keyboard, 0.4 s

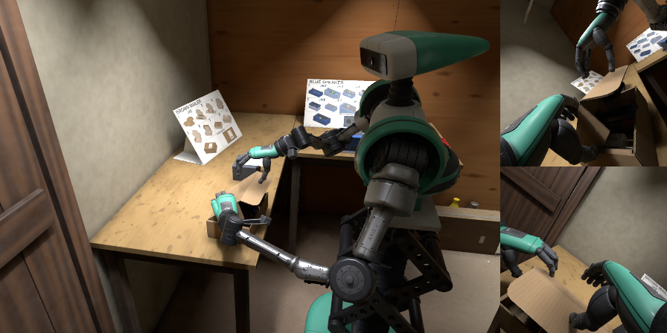R -8 577 1029, -37 93 0, -92 -37 12, 65, tips 15 7 124, 21 87 125, 4 87 125, -12 87 122, -27 90 109. L -80 658 930, -9 77 63, 18 64 -75, 63, tips 15 -8 124, 21 -87 125, 4 -85 126, -12 -86 122, -27 -89 109. Base. Camera 1572, -1 46 89, 100 1 0

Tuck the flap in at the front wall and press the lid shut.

R> d39 f29 s81 i2 e10 j2 L> d3 f7 w3 i4 e7 j3 x1
